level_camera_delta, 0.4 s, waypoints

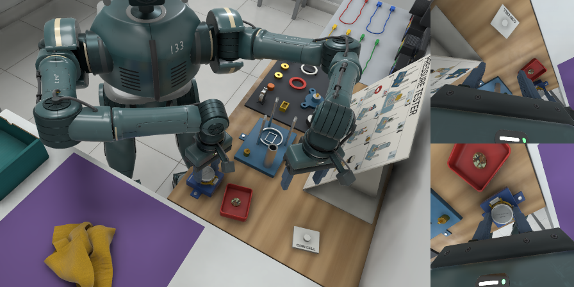R 39 757 506, 0 100 0, -75 0 -67, 46. L 253 669 434, 0 100 0, -97 0 -24, 70. Base. Camera 804, 6 78 62, 100 -8 0

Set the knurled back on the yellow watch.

R500501501500608500491 L500500500500500500500 B500500500
